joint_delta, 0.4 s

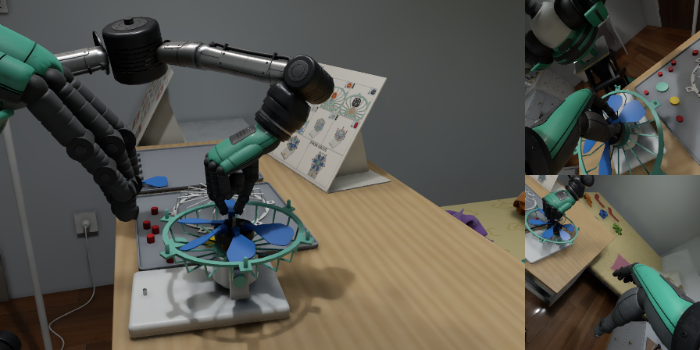R joints 106 79 -51 126 -80 89 -154, 420 -239 322, 0 0 -100, 91 42 0, 96, tips 15 -12 123, 21 106 124, 4 106 125, -13 107 122, -28 104 102. L joints 116 27 -107 65 133 -112 -127, 513 162 144, -4 4 -100, 98 20 -3, 0, tips 16 -36 125, 17 -57 126, 7 -44 67, -10 -41 60, -21 -40 55. Torso joints 161. Base. Camera 574 -510 442, -2 94 -34, 100 2 -1

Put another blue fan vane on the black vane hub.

Rt500500500i500500500r500500500 L496498500498497502498500t501495499i501505499m500500500r500500500l501500500 B500500500
